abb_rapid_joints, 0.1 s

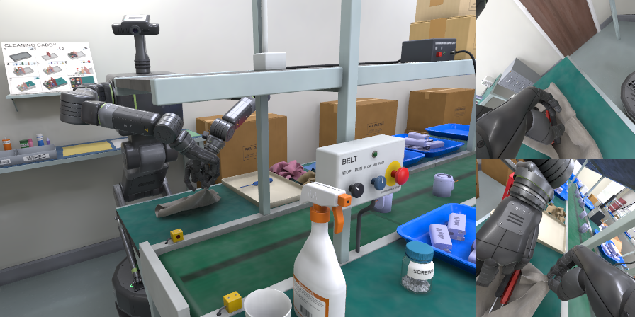R joints 94 18 -103 69 117 -44 -38, 569 18 105, 1 2 -100, 23 97 2, 0, tips 16 36 123, 23 47 124, 5 43 123, -10 43 56, -22 42 51. L joints 94 34 -112 100 108 -31 -38, 448 30 55, 6 -5 -100, -3 100 -5, 23, tips 15 -28 124, 24 -66 126, 7 -66 125, -9 -41 66, -21 -39 59. Torso joints 246. Base. Camera 1483 -398 461, -83 48 -27, 51 86 -5
T_ROB_R: MoveAbsJ [93.9,18.1,-102.9,68.7,117.0,-44.5,-38.1], vmax, fine, tool0;
T_ROB_R: g_MoveTo 0.0;
T_ROB_R: Set_thumb [15.6,35.6,123.0];
T_ROB_R: Set_index [23.1,46.6,124.3];
T_ROB_R: Set_middle [5.3,43.1,123.1];
T_ROB_R: Set_ring [-10.3,43.2,56.0];
T_ROB_R: Set_little [-22.0,41.7,51.1];
T_ROB_L: MoveAbsJ [94.2,34.2,-112.4,99.5,107.9,-30.9,-38.4], vmax, fine, tool0;
T_ROB_L: g_MoveTo 22.9;
T_ROB_L: Set_thumb [14.6,-28.2,124.2];
T_ROB_L: Set_index [24.0,-66.1,125.6];
T_ROB_L: Set_middle [6.5,-66.3,125.2];
T_ROB_L: Set_ring [-9.5,-40.8,66.2];
T_ROB_L: Set_little [-21.5,-38.8,59.4];
Set_torso [245.8];
Set_base [0.0,0.0,0.0];

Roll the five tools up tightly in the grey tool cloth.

T_ROB_R: MoveAbsJ [94.4,18.8,-103.3,70.6,116.5,-44.0,-36.7], vmax, fine, tool0;
T_ROB_R: Set_thumb [16.6,48.6,118.5];
T_ROB_R: Set_index [20.9,39.9,121.2];
T_ROB_R: Set_middle [5.0,38.8,120.5];
T_ROB_R: Set_ring [-10.5,43.5,55.9];
T_ROB_R: Set_little [-21.3,40.9,51.8];
T_ROB_L: MoveAbsJ [97.8,33.4,-118.2,103.3,98.5,-23.9,-27.8], vmax, fine, tool0;
T_ROB_L: g_MoveTo 42.3;
T_ROB_L: Set_thumb [14.6,-18.2,124.2];
T_ROB_L: Set_index [24.0,-75.5,125.6];
T_ROB_L: Set_middle [6.5,-75.6,125.2];
T_ROB_L: Set_ring [-9.5,-40.8,66.3];
T_ROB_L: Set_little [-21.3,-38.8,59.5];
Set_base [0.0,-0.1,0.0];
